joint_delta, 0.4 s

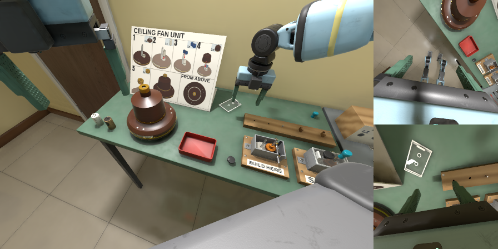R joints -20 135 34 91 119 -67 59, 545 -371 97, -1 0 -100, -53 -84 1, 80. L joints 152 25 -87 98 -58 101 -102, 425 77 310, 0 0 -100, 0 -100 0, 110. Torso joints 363. Base. Camera 204 -23 441, 63 -20 -75, -30 -95 0

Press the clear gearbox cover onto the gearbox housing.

R324562625291483472786500 L501500501500501501500500 T499 B500500500
